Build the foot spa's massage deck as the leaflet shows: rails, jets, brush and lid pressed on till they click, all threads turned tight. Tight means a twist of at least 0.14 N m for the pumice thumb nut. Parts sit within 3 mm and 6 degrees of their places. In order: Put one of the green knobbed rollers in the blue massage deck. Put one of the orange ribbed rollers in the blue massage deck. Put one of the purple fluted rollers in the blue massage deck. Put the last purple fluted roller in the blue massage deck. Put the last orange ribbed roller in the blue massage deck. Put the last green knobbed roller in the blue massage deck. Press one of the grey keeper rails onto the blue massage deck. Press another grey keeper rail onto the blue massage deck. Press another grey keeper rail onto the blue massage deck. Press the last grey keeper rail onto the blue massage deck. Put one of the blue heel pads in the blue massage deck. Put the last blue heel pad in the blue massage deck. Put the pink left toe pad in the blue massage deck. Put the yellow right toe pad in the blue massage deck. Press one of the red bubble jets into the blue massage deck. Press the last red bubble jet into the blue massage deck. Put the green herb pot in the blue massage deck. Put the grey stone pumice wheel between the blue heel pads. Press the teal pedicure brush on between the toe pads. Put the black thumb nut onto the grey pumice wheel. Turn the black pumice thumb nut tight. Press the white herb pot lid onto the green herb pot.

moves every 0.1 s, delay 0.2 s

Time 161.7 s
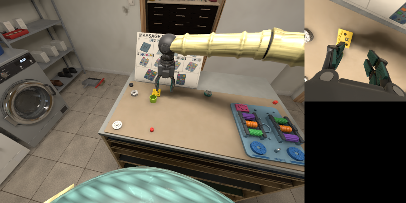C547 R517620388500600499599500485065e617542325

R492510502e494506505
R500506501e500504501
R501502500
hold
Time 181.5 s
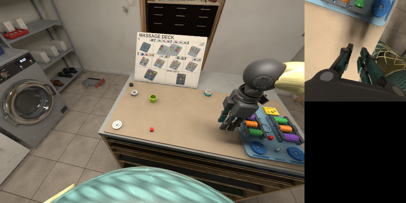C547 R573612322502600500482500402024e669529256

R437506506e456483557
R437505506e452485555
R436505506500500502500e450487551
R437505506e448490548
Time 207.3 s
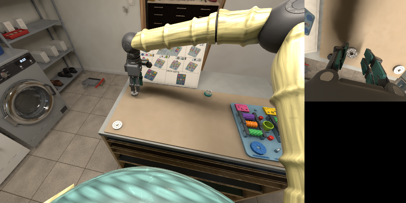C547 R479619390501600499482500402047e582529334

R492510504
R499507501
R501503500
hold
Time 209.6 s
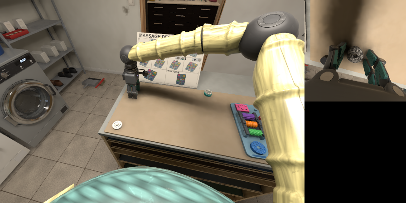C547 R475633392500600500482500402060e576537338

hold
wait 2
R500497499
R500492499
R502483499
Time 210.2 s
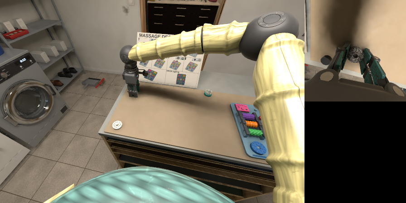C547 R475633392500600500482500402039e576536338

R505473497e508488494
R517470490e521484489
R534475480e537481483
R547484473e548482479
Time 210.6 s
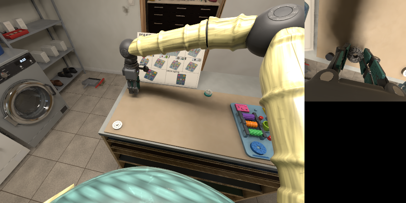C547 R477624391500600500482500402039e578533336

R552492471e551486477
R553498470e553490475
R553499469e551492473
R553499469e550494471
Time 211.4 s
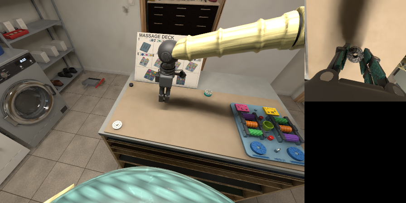C547 R521617365499600501482501402039e619522314

R554499469e546502457
R553500469e544504455
R553500469e543506452
R554500469e542509448
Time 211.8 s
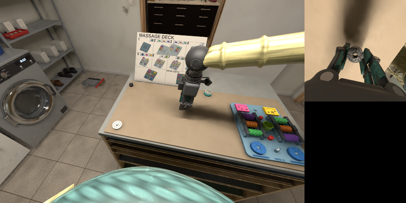C547 R544617352499600501482501402039e640522296

R554499469e540511445
R554499469e538514442
R554499469e535518440
R554500469e532521438
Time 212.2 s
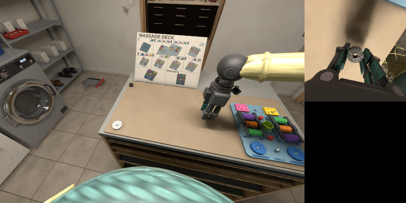C547 R570617336499600501482501402039e664528267

R554500469e528523436
R554500468e525527433
R554499468e520531433
R553499470e516534435
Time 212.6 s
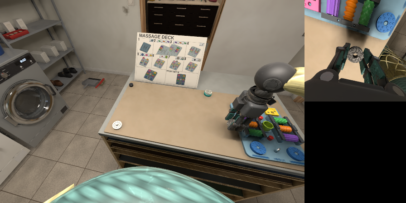C547 R591617324499600501482500402039e674535245

R551499471499500498500e512536439
R547501472
R542502475
R534504480
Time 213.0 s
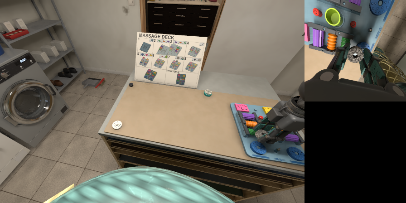C547 R613616311499600501482500402039e682551215

R525508486
R516510491
R507509497
R501506500
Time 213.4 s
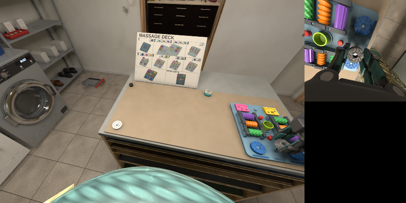C547 R627620303500600500482500402039e683565196

hold
hold
R500500500
hold
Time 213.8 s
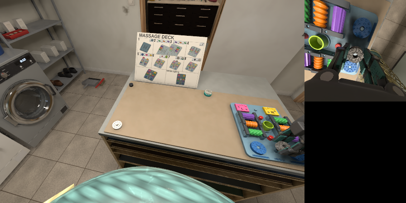C547 R628621303500600500482500402039e683565196

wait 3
R499501500
R498503500
R498504500
R498504501
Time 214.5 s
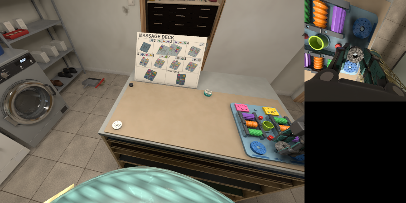C547 R628622303500600500482500402039e683566196

R499504501
R500504500
R500504499
R499504500
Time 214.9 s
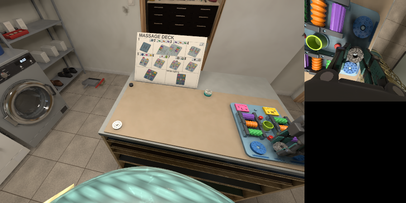C547 R627624303500600500482500402039e683565197

R499505500
R499505500
R499504500
R500504500
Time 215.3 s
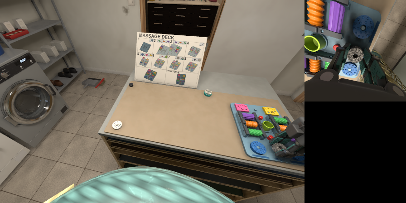C547 R627626303500600500482500402039e683566196

R500504500
R499505500
R499505500
R499504500
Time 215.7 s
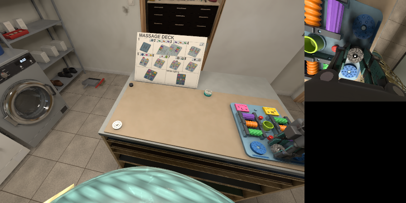C547 R627628303500600500482500402039e683567196

R499503500
hold
hold
R500500500
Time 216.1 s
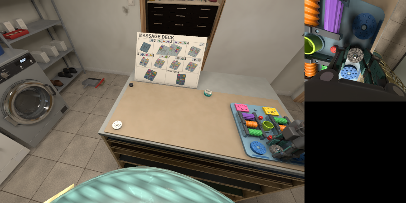C547 R627629303500600500482500402039e683567197

hold
hold
R499500500
R499500500500500500512
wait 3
R499498500
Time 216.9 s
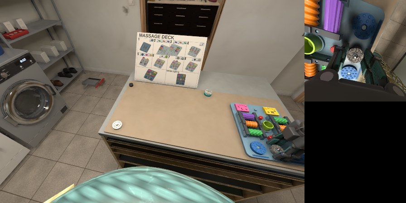C547 R627630303500600500482500402051e683567196

R499494500
R499487501
R499476502
R495469509
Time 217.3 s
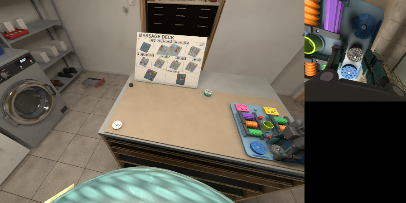C547 R627629303500600500482500402051e683567196

R487470524
R480478540
R475489549
R473498552e491464565
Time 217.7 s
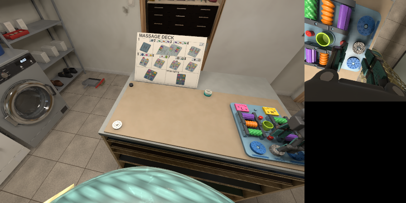C547 R624616310500600500482500402051e682553209

R473502553
R473503553
R472503553
R472504553e481485559
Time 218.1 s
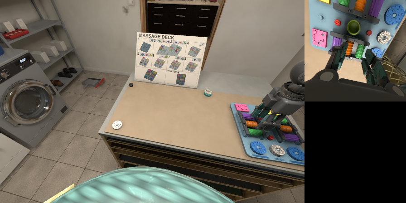C547 R614615330500600499482499402051e679541231

R473504553e480491556
R474504553e477492555
R473503552e475494553
R473504552e474497551
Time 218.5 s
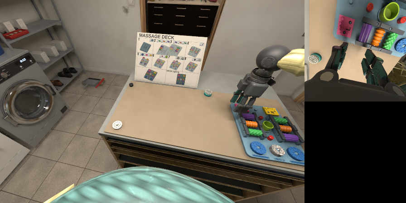C547 R601616356500600499482499402051e667532264

R474505551e473499548
R476504547e474501542
R480505540e477503535
R484507532e482505528
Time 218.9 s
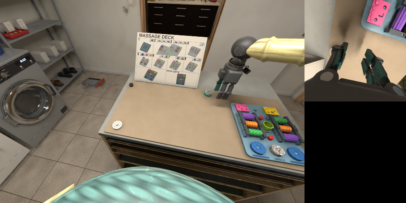C547 R591618376500600499482499402051e657531281

R489509524
R493511516
R497510507
R500506502
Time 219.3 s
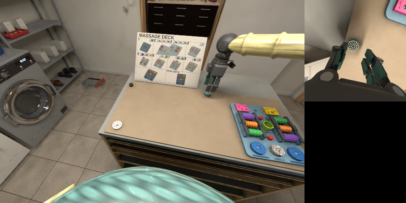C547 R583621391500600499482499402051e647533296

R500503500
hold
hold
hold
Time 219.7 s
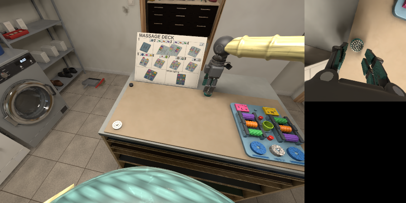C547 R582624393500600500482500402051e647534297

hold
R503503499500500501509
R506506498
R509511497500500500500
R509516498
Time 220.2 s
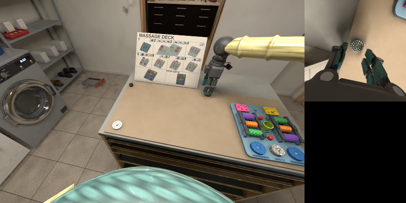C547 R583624392500600500482500402057e648534297

R506517499e504509500
R502514500e503509501
R500509500
R499505499
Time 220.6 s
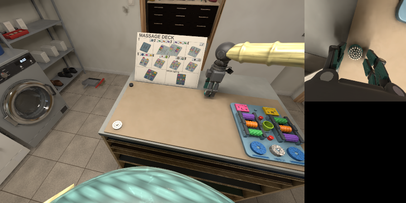C547 R586630391500600500482500402060e650537296

R499503499
R500501500
hold
hold
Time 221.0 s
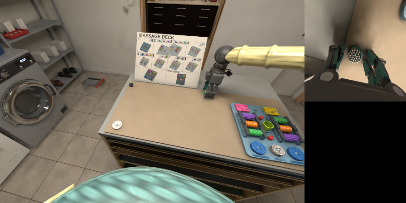C547 R586633391500600500482500402060e650539296

hold
hold
R499500500500500500474
hold
hold
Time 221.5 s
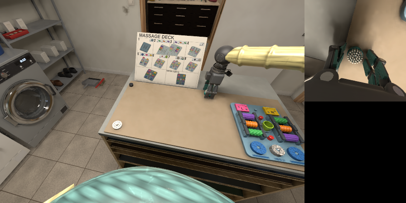C547 R586633391500600500482500402060e650539296

hold
R500499500
R500494500
R500488500500500500492
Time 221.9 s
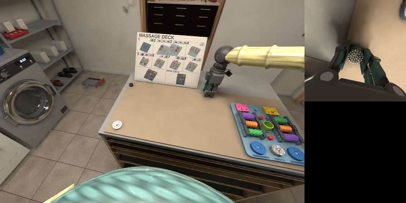C547 R586633391500600500482500402041e650539296

R502478498
R507471495e505489488
R521471486e515492476
R536479476e524495464
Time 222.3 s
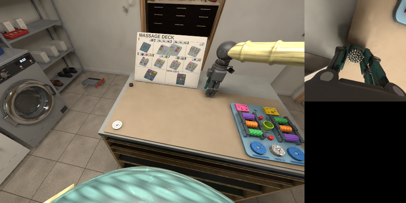C547 R587626391500600500482500402040e650536295

R545488469e528500457
R548495467e528504456
R548498467e527507455
R548499468e525508455
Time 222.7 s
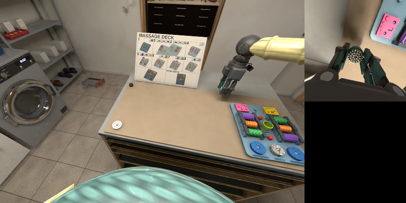C547 R603619380499600501482500402040e659534280

R548501468e522510456
R545502470e519511458
R539504474e516512464
R532506478e512511471
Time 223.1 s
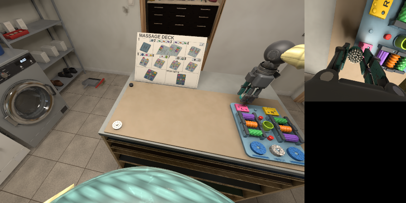C547 R626619364499600500482500402040e673539255

R522511485e508509481
R512515491e505508490
R505513496e503506496
R501509499
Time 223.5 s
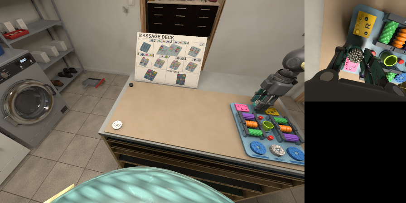C547 R636623358499600500482500402040e676543247

hold
R499501501
hold
hold
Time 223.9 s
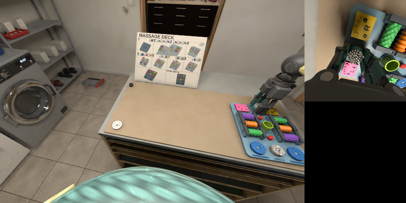C547 R637626357499600500482500402040e677545246

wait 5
R499499500
hold
hold
hold
R499502500
R499504500
R500504500
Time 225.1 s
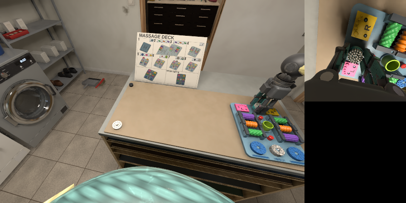C547 R637626357499600500482500402040e677544246

R500504500
R499505500
R499505500
R499504500
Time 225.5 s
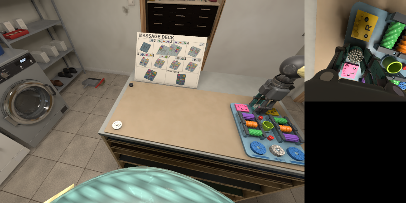C547 R637629357499600500482500402040e677545247

R499504500
R499504500
R499504500
R499506500
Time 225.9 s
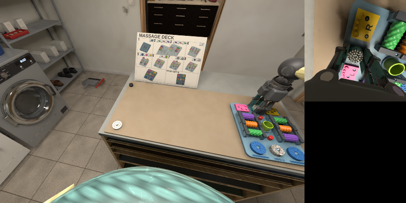C547 R637630357500600500482500402040e677545247

R499507500
R500508500
R500510500
R500511500
R500500501500500500500
hold
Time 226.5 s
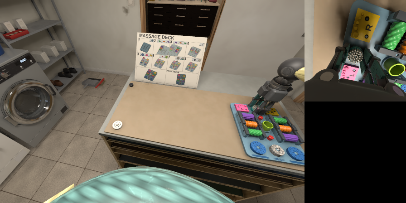C547 R637630357500600500482500402040e677545247

R499500500
hold
hold
hold
R499499500
